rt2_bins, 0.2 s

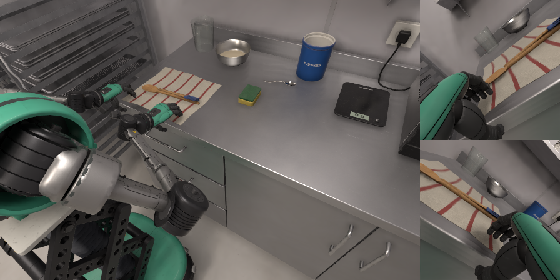R 443 -67 252, 43 -1 -90, 90 -1 43, 59, tips 15 10 124, 21 84 125, 4 85 125, -12 85 122, -28 86 109. L 447 160 254, 44 0 -90, -90 0 -44, 58, tips 15 -12 124, 21 -84 125, 4 -85 125, -13 -85 122, -27 -87 109. Base. Camera -8 -597 885, 53 40 -75, 54 -84 -7

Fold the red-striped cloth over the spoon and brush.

0 128 128 123 128 128 128 95 128 128 128 128 128 128 128 128 128 128 128 128 128 128 128 128 128 122 128 128 128 97 128 128 128 128 128 128 128 128 128 128 128 128 128 128 128 128 128 128
